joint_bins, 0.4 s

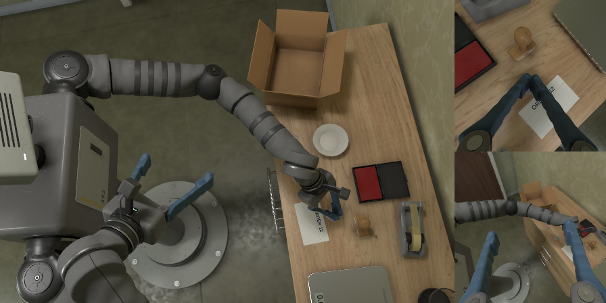R joints 88 41 -27 135 -111 108 -5, 343 -62 505, 37 73 -57, 92 -39 10, 124. L joints 67 7 -74 66 -143 70 -7, 692 -93 46, 39 -38 -84, -69 -72 0, 0. Camera 534 -283 1239, -11 32 -94, 99 -5 -14

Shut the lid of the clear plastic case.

128 128 128 128 128 128 128 255 125 121 128 114 130 120 124 0
